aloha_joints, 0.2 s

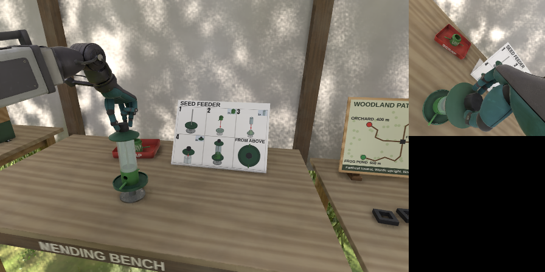R joints 40 98 11 0 -66 -17, 492 -366 269, -17 -8 -98, 89 -44 -12, 43, tips 15 18 122, 23 77 123, 6 77 122, -8 30 75, -18 32 66. Torso joints 695. Base. Camera -261 -473 507, 91 -20 -36, -21 -98 -1
[0.701, 1.705, 0.011, 0.007, -1.161, -0.297, 0.46, 0.015, 0.018, 0.122, 0.023, 0.077, 0.123, 0.006, 0.077, 0.122, -0.008, 0.030, 0.075, -0.018, 0.032, 0.066, 0.695, 0.000, 0.000, 0.000]

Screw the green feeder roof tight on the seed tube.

[0.786, 1.699, 0.025, 0.327, -1.248, -0.917, 0.47, 0.015, 0.018, 0.122, 0.023, 0.077, 0.123, 0.006, 0.076, 0.122, -0.009, 0.031, 0.077, -0.018, 0.033, 0.071, 0.695, 0.000, 0.000, 0.000]
